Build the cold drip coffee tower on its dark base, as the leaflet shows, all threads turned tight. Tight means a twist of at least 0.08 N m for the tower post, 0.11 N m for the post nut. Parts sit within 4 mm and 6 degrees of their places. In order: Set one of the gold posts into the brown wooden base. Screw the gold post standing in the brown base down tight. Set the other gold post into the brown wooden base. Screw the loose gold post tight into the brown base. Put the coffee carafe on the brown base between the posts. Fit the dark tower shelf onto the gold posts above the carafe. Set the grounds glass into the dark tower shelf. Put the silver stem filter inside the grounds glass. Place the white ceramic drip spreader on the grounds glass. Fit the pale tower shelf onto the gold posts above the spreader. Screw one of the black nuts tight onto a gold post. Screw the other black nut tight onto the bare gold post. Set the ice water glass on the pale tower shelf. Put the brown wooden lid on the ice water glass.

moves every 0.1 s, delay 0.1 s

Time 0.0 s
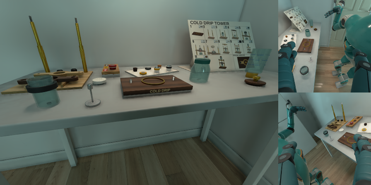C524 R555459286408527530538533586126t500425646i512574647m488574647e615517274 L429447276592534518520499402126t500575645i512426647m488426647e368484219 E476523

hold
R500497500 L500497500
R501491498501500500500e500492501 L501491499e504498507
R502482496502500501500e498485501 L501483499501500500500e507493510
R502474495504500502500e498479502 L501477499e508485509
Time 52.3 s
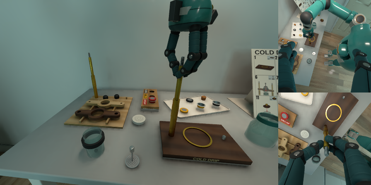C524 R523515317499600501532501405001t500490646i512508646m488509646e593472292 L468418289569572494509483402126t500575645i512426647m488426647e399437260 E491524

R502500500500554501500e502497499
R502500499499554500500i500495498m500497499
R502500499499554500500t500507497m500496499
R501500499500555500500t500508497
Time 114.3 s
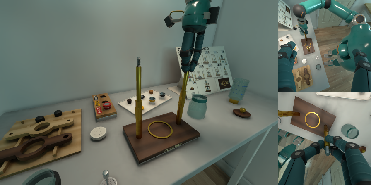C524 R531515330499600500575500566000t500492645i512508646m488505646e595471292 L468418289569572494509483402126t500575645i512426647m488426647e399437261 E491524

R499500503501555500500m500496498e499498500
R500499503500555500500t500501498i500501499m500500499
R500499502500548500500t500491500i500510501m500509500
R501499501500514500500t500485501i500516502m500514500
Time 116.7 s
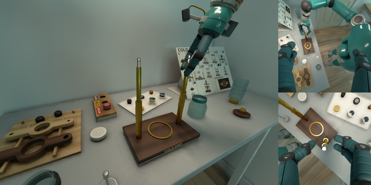C524 R533517330460591510529502596042t500470646i512529647m488529647e614478279 L468418289569572494509483402126t500575645i512426647m488426647e399437260 E491524

R503503501505494516500
R503503500505493516500e517509481
R503504500505493515500
R503507501505493515500
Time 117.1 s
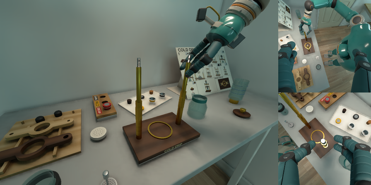C524 R533518331439578511519500598042t500470646i512529647m488529647e621482271 L468418289569572494509483402126t500575645i512426647m488426647e399437260 E491524

R502511501504493516500
R502517501502492516500
R502521501501491515500
R501524501501491515500
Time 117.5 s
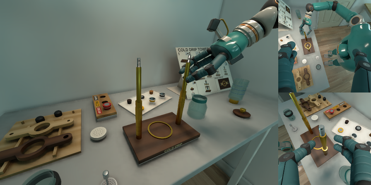C524 R534524331421561506507500600042t500470646i512529647m488529647e622494266 L468418289569572494509483402126t500575645i512426647m488426647e399437260 E491524

R501526501500491515500
R501527501500490515500
R500526501500490515500
R500525501500491514500
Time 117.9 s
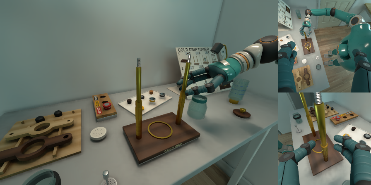C524 R534535332409542493493500600042t500470646i512529647m488529647e615508265 L468418289569572494509483402126t500575645i512426647m488426647e399437260 E491524

R500523501500492513500
R500518501501493511500
R500513500500495508500
R500507500
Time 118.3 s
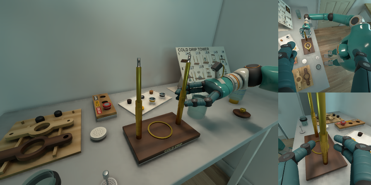C524 R534542332405526484483498598042t500470646i512529647m488529647e605516268 L468418289569572494509483402126t500575645i512426647m488426647e399437260 E491524

hold
hold
R500501500t500504500i500496500m500496500
R499502500t500505500i500495500m500495500
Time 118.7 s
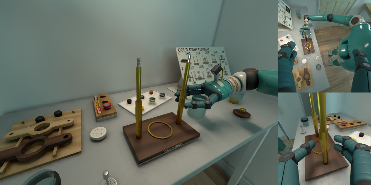C524 R534543332405526483482498598041t500471646i512528647m488528647e605516269 L468418289569572494509483402126t500575645i512426647m488426647e399437260 E491524

Rt500505500i500495500m500495500
Rt500505500i500495500m500495500
Rt500505500i500495500m500495500
Rt500505500i500495500m500495500
